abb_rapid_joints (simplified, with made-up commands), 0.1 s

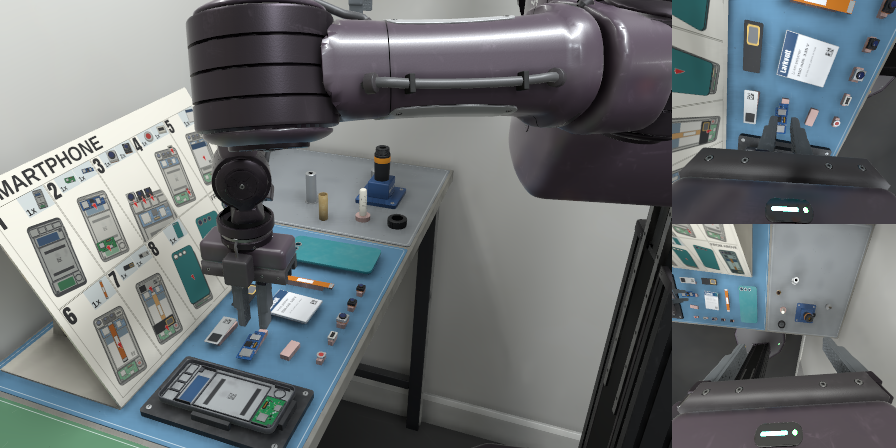R joints 1 141 26 122 -74 54 142, 365 -277 379, 0 0 -100, 0 -100 0, 110. L joints 95 29 -114 100 -68 1 66, 452 111 50, -1 0 -100, -100 8 1, 18. Torso joints 708. Base. Camera 234 730 548, 15 -86 -48, -99 -17 -1
T_ROB_R: MoveAbsJ [0.9,140.6,25.6,122.1,-73.5,53.9,142.4], v10, fine, tool0;
T_ROB_R: g_MoveTo 110.0;
T_ROB_L: MoveAbsJ [95.2,28.5,-114.4,100.2,-67.9,0.7,66.3], v10, fine, tool0;
T_ROB_L: g_MoveTo 18.0;
Set_torso [708.0];
Set_base [0.0,0.0,0.0];

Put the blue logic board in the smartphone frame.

T_ROB_R: MoveAbsJ [1.0,140.6,25.6,122.1,-73.5,53.9,142.5], v10, fine, tool0;
T_ROB_L: MoveAbsJ [94.4,27.3,-114.4,98.8,-67.3,0.4,66.3], v80, fine, tool0;
